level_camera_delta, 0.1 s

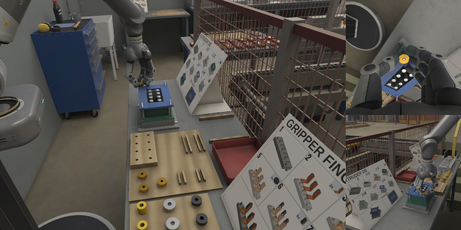R -166 429 995, 0 100 0, 71 0 70, 24, tips 0 -23 176, 30 16 177, 0 24 179, -30 18 177. Base. Camera 1427, -2 53 85, 100 4 0

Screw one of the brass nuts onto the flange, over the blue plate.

R499500500500553500485t500505498i500500500m500492498r500500500 B500500500
